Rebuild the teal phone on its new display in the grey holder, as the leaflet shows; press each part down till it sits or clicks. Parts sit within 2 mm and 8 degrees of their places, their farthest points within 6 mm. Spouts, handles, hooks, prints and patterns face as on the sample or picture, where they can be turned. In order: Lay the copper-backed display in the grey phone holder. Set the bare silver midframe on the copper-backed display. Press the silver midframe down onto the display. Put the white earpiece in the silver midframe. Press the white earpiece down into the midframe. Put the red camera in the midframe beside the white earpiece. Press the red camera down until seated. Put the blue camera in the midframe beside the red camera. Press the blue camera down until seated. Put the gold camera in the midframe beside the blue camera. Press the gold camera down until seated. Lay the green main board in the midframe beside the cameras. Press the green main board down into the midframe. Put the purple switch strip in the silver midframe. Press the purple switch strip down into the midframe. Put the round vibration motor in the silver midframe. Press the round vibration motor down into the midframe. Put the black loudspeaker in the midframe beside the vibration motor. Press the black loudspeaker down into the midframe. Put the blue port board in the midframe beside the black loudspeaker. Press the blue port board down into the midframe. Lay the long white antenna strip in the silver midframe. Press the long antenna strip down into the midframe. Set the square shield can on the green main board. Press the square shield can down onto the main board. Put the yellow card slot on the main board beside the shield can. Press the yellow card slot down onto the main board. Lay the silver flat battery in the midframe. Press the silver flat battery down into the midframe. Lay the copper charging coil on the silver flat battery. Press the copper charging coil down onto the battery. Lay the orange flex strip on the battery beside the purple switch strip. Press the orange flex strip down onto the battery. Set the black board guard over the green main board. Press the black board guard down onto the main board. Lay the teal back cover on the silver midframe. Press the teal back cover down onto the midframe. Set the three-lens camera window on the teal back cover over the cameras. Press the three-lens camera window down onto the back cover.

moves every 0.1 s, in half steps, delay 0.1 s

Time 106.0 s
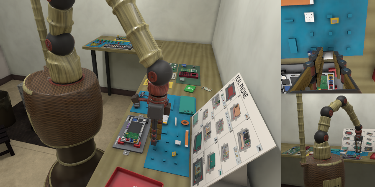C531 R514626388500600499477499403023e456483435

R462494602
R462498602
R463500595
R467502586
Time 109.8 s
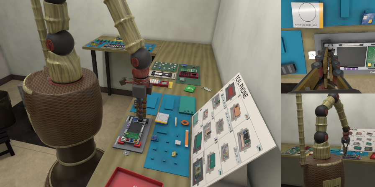C531 R502629425501600505477505403000e448474452

R496504502
R496508502
R495520503
R491532504
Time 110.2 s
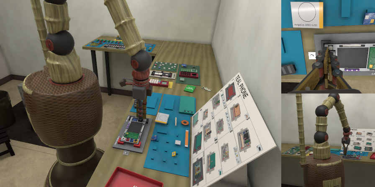C531 R502630425502600507477507403000e449475451

R489540505
R487544506
R489542505
R491534504
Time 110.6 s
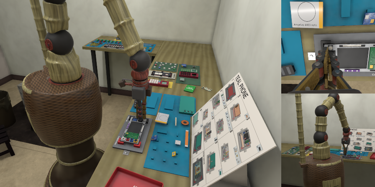C531 R501631425503600506477506403000e450476450

R495516503
R498500501
R498496501
hold
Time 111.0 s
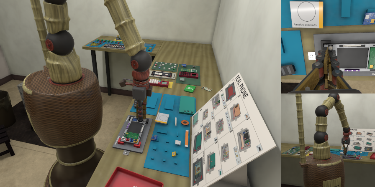C531 R502630425501600507477507403000e449475451

hold
R507480481497500499531
R518466458496500500500
R535468428494498501500
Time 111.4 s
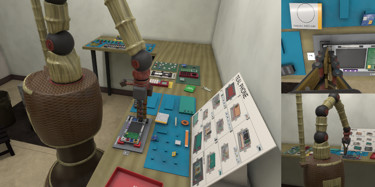C531 R503629422502600506477506403000e449475451

R542486412495498503500
R546498405494498501500
R541506414494498501500
R529512435494498501500
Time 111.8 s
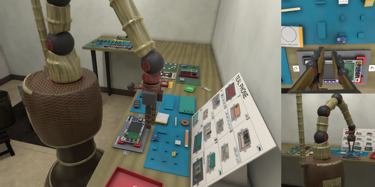C531 R512627405500600503478503402021e453478444

R521518455
R509514478496500500500
hold
R498496501
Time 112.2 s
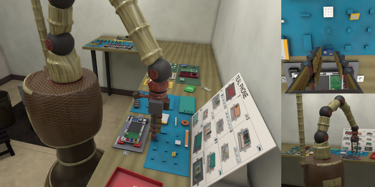C531 R516630397499600500479500402031e458483439

R496496502499500498500
hold
hold
R498506501
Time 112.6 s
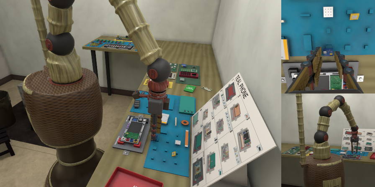C531 R516630397500600500479500402031e458483439

R498514501
R498520501500502500500
R497516499
R496510500
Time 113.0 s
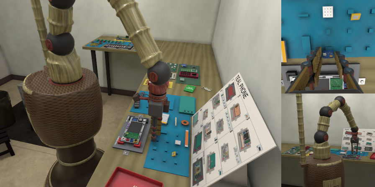C531 R516633397500600500478500402031e459485438

hold
hold
hold
hold
R498498501500500500489
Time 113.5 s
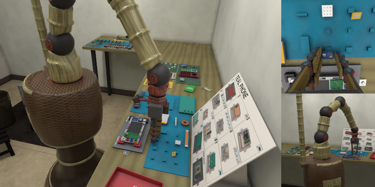C531 R516634397500600500478500402031e460485437

hold
hold
hold
hold
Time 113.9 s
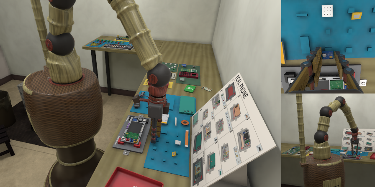C531 R516635397500600500478500402030e460486437

hold
hold
hold
R498486501
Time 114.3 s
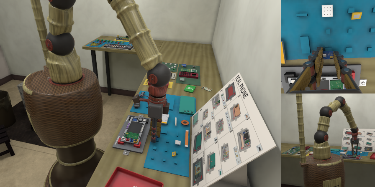C531 R516634397500600500478500402024e460486437

R499470503
R511464508
R528474518
R547488524
